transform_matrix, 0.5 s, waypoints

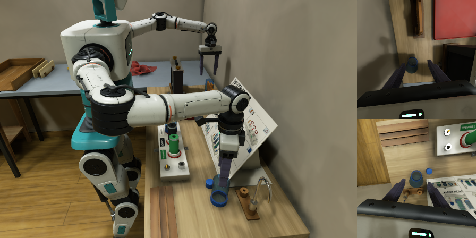R 448 -435 131, 0 0 -100, 24 97 0, 76. L 567 389 161, -1 -1 -100, -100 -9 1, 76. Base. Camera 260 -941 648, 8 85 -52, 100 -9 0
right matrix: -0.971 0.237 -0.005 0.448 0.237 0.971 0.000 -0.435 0.005 -0.001 -1.000 0.131; gripper: 0.076
left matrix: 0.089 -0.996 -0.007 0.567 -0.996 -0.089 -0.006 0.389 0.005 0.008 -1.000 0.161; gripper: 0.076
base: 0.000 0.000 0.000

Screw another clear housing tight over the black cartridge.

left matrix: 0.252 -0.968 0.003 0.594 -0.968 -0.252 0.003 0.427 -0.002 -0.003 -1.000 0.130
